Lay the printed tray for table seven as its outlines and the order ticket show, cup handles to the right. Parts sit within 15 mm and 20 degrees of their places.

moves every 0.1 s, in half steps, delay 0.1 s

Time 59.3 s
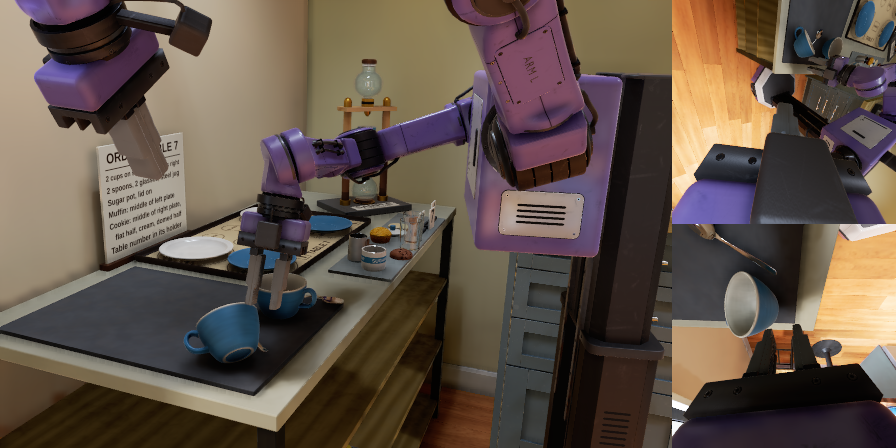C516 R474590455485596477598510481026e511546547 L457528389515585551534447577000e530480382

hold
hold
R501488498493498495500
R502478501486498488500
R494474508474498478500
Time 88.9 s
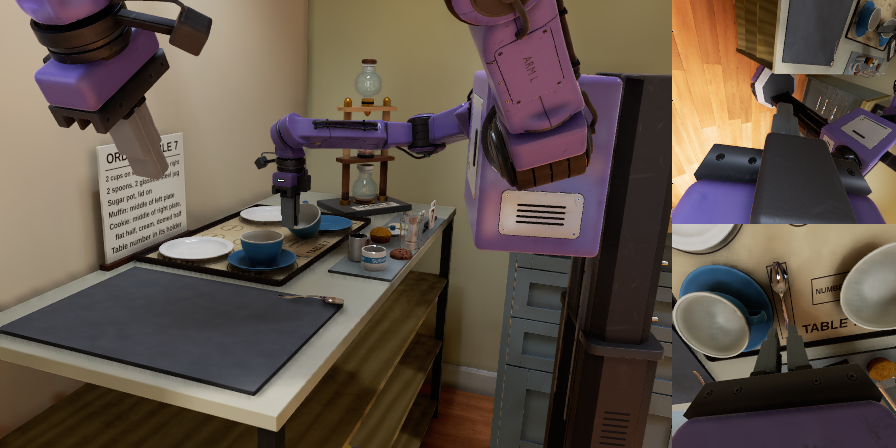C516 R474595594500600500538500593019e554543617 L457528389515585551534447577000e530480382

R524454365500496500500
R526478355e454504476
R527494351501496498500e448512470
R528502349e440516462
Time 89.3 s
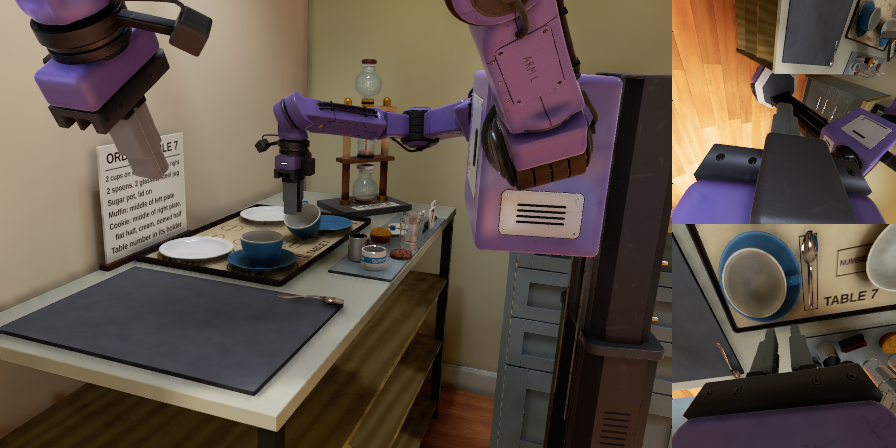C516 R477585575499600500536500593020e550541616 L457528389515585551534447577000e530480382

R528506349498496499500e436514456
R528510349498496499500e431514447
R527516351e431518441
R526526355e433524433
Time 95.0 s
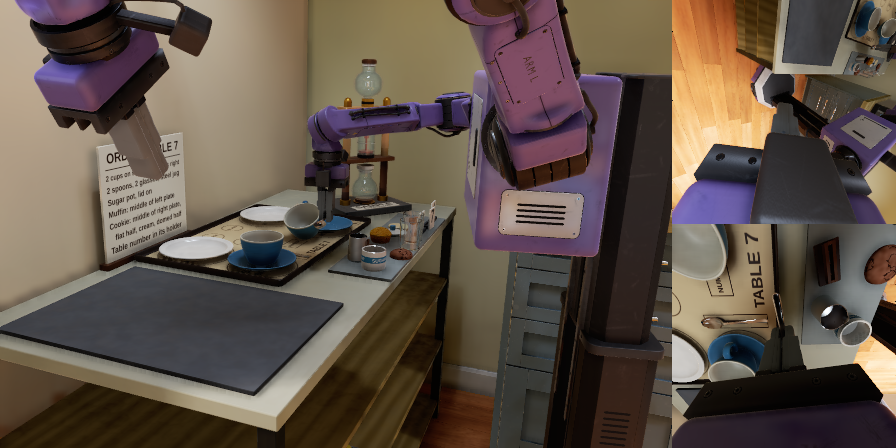C516 R495593593500600500597500475006e573531624 L457528389515585551534447577000e530480382

R511490587500552500500
R511490589502552501500
R511490589502552501500
R511492587500554500500
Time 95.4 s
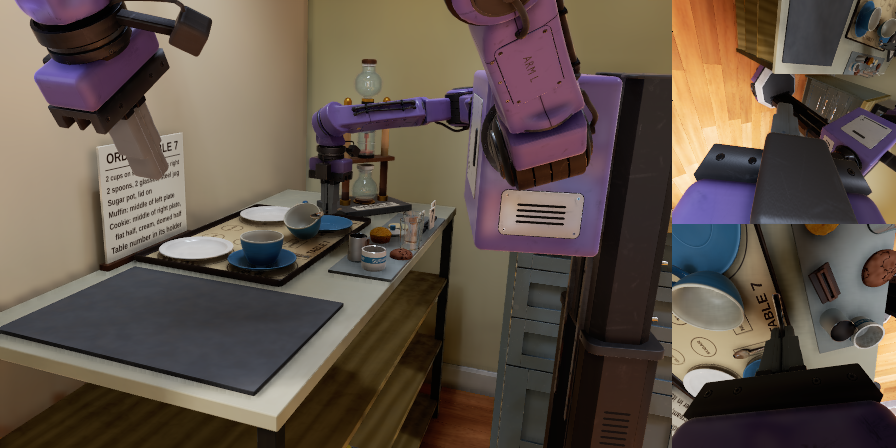C516 R497591609500600500584500445006e580527625 L457528389515585551534447577000e530480382

R511492587500554500500
R513492588500552500500
R511490587500552500500
R511490587500552500500
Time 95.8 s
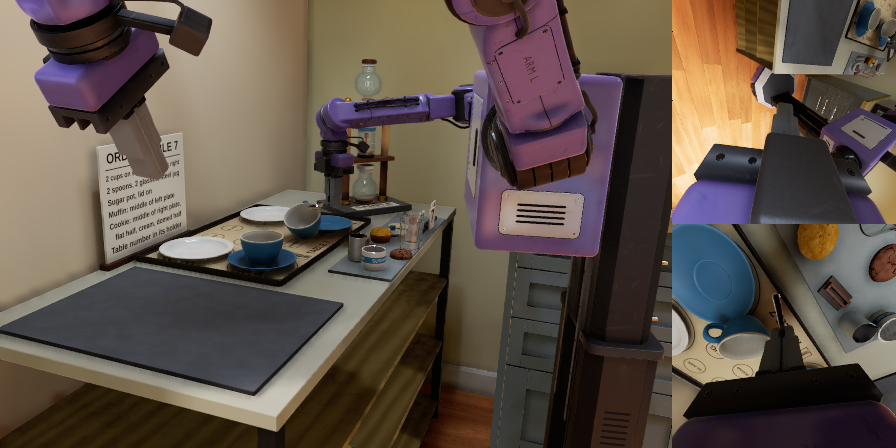C516 R499590623500600500564500423006e583525625 L457528389515585551534447577000e530480382

R511490589500552500500
R512492590502552501500
R511492587502552501500
R511492587502552501500
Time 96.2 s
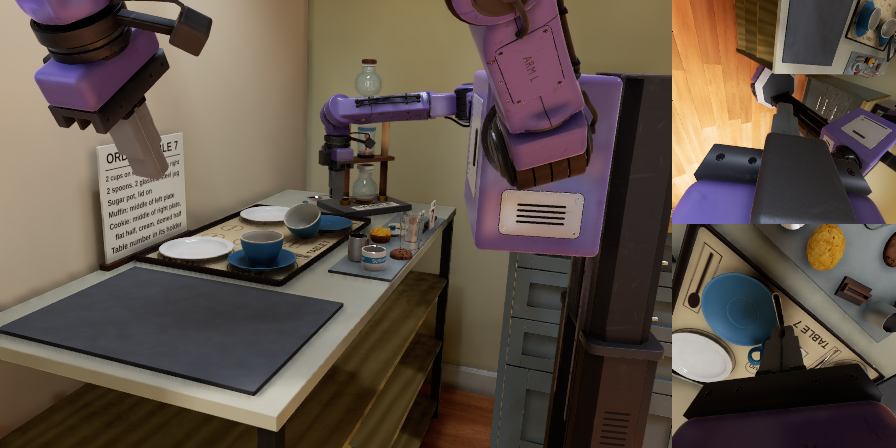C516 R501589635500600500542500409006e584525625 L457528389515585551534447577000e530480382

R511492587500552500500
R511492587500552500500
R511492587500552500500
R511490587500552500500
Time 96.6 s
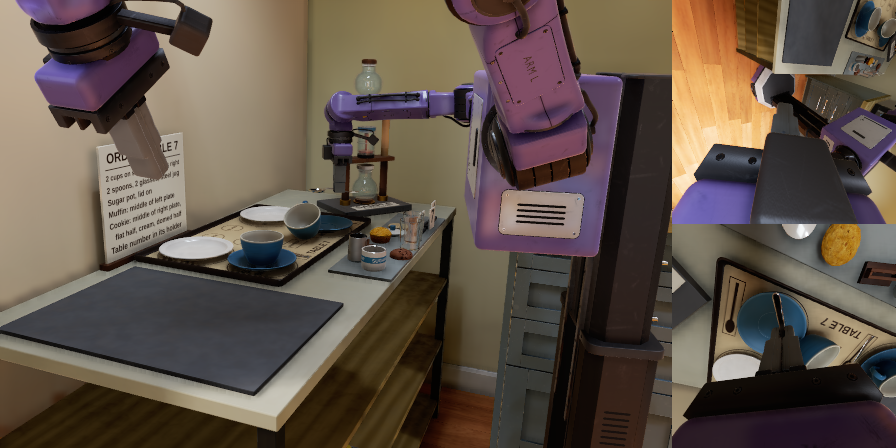C516 R503588651500600500511500401006e582525625 L457528389515585551534447577000e530480382

R511490587502552501500
R511492587503552499500e468514498
R511500587503552499500e465518496
R510536576500546500500e461526495
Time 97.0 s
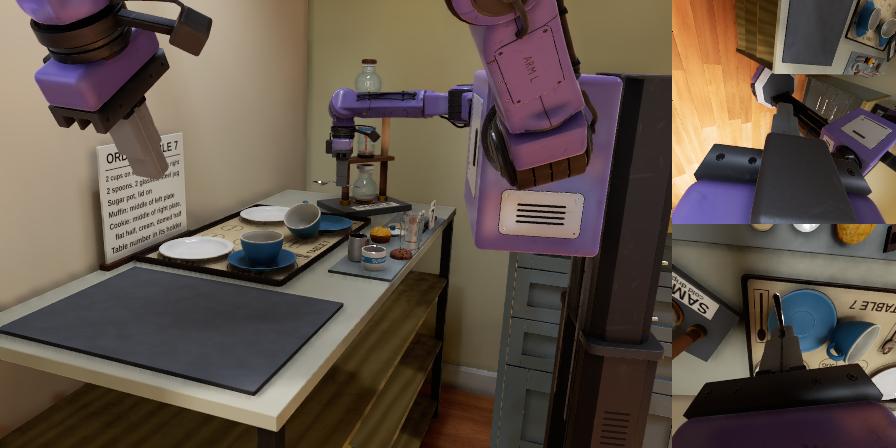C516 R505586665500600500482500402006e577527625 L457528389515585551534447577000e530480382

R510570560500536500500e463530495
R506572537502522501500
R503548519
R500518504502504501500
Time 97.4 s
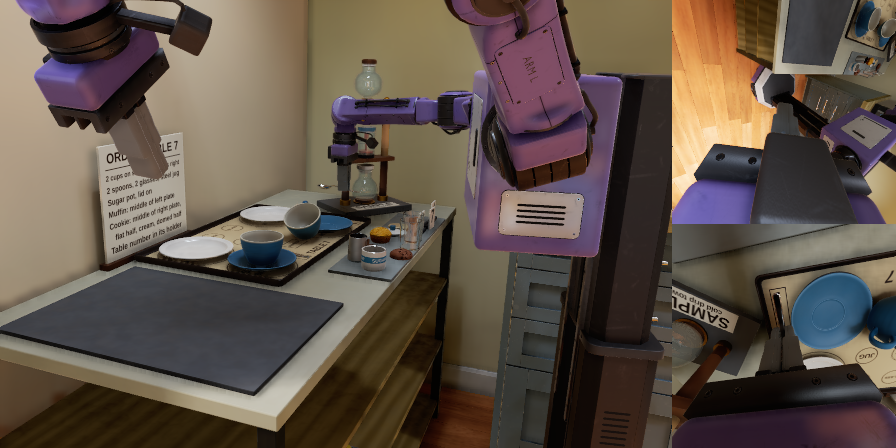C516 R506595675500600500463500407006e573531624 L457528389515585551534447577000e530480382

hold
hold
hold
R500540500
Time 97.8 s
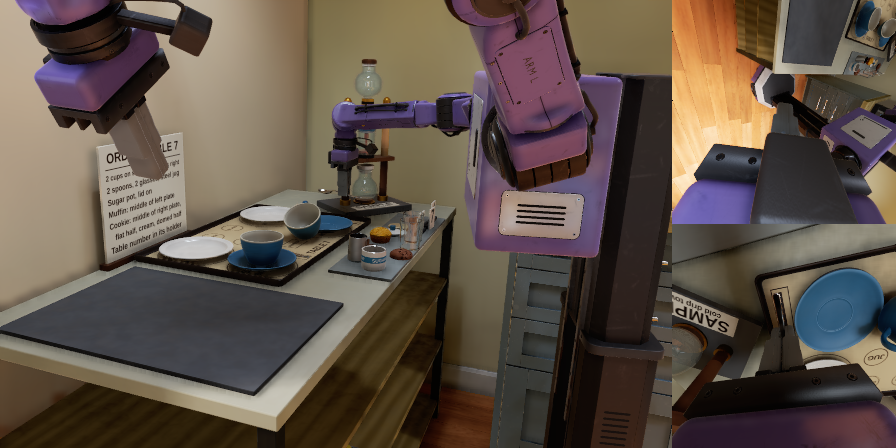C516 R506596675500600500462500408006e573531624 L457528389515585551534447577000e530480382

R500576500
R500586500
R500570500
R499552502
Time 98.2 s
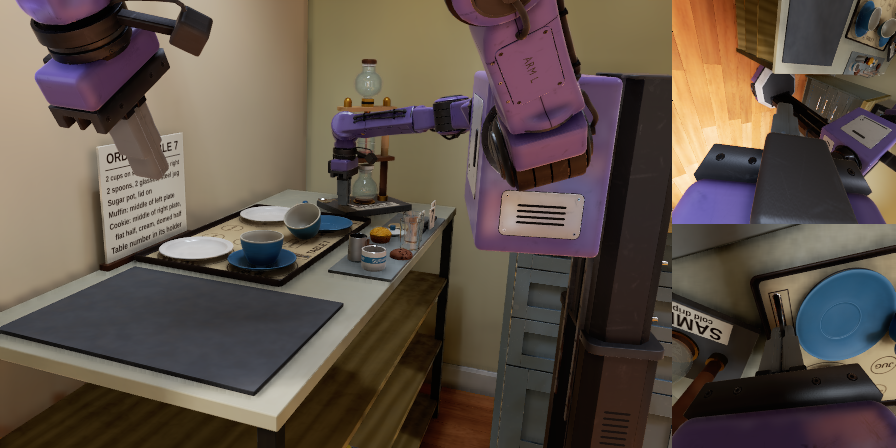C516 R506606675500600500462500408006e570534623 L457528389515585551534447577000e530480382

R502546501
R502540501
R500532500500500500510
R500520500500500500508
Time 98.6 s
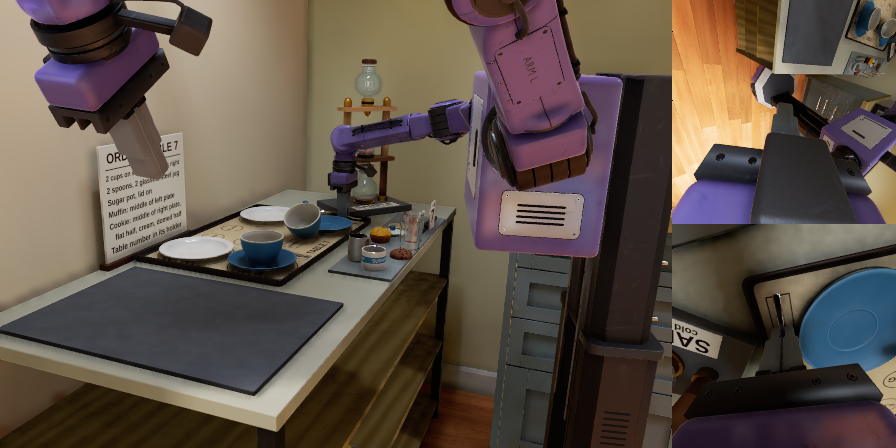C516 R506614675500600500462500408007e568537623 L457528389515585551534447577000e530480382

hold
hold
hold
hold
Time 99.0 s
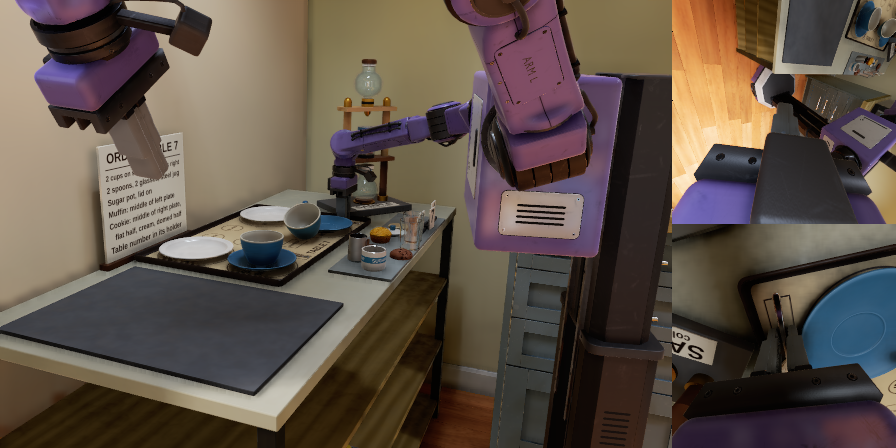C516 R506616675500600500462500408014e568537623 L457528389515585551534447577000e530480382

hold
R500486500
R500466500502502501500
R499428502510506502500
R498398504521512502500
R496380500533518505500
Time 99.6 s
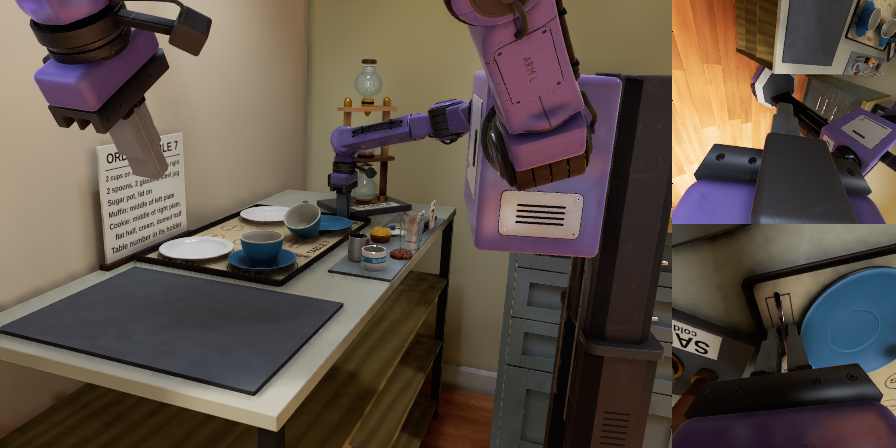C516 R506611675500600501461501408014e570535623 L457528389515585551534447577000e530480382

R493380491541522506500
R487394469544524508500
R478410448546524510512
R470434427546522510500
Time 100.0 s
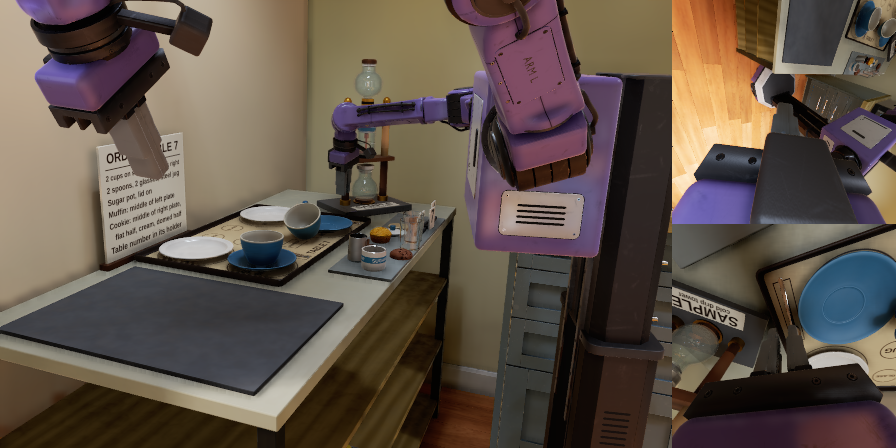C516 R505591673498597525450520416015e583526625 L457528389515585551534447577000e530480382

R463452411545522512500
R460470403544522514500
R460480399543522516500
R460488399544522518500
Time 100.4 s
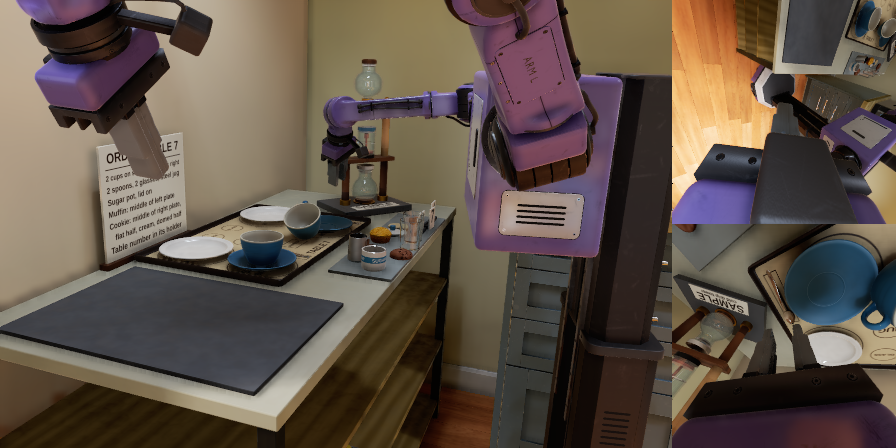C516 R500583661497589546440535428026e585525625 L457528389515585551534447577000e530480382

R461492397544520518500
R461492397545520521500e437542495 Le501500498
R461494397544518520500
R460500394543518522500
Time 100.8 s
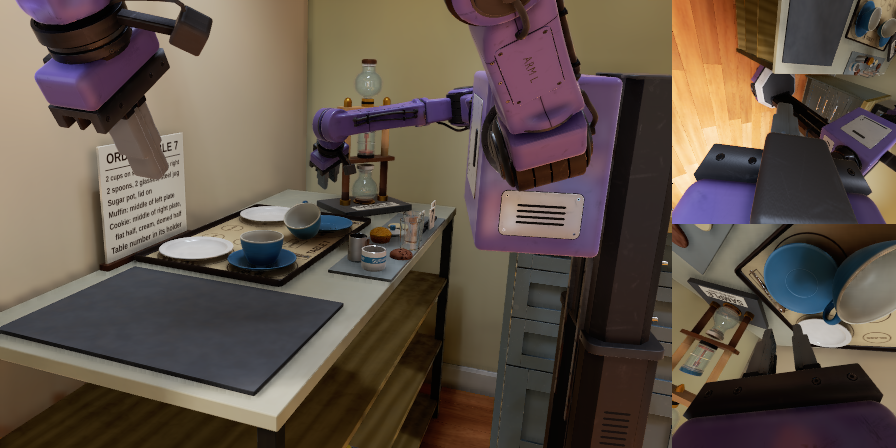C516 R493581643495572569427545448026e575531624 L457528389515585551535447577000e530480382

R461506397539516521500
R469518418532510518500
R481526447521506511500
R491522475
